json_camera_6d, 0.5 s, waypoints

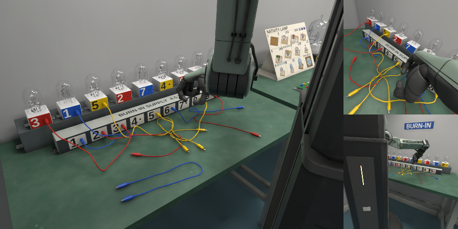R 71 -42 947, -18 95 26, -83 -29 48, 12, tips 23 34 128, 23 78 131, 8 52 89, -13 48 80. Base. Camera 554, 0 -86 -51
{"arm": {"position": [0.071, -0.042, 0.947], "rotation": [-0.535, 0.131, -0.835, -0.825, -0.293, 0.483], "gripper": 0.012, "thumb": [0.023, 0.034, 0.128], "index": [0.023, 0.078, 0.131], "middle": [0.008, 0.052, 0.089], "ring": [-0.013, 0.048, 0.080]}, "base": [0.000, 0.000, 0.000]}

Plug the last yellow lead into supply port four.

{"arm": {"position": [0.045, -0.006, 0.918], "rotation": [0.054, 0.181, -0.982, -0.998, 0.029, -0.050], "gripper": 0.012, "thumb": [0.023, 0.034, 0.128], "index": [0.023, 0.078, 0.131], "middle": [0.008, 0.053, 0.089], "ring": [-0.013, 0.048, 0.080]}, "base": [0.000, 0.000, 0.001]}
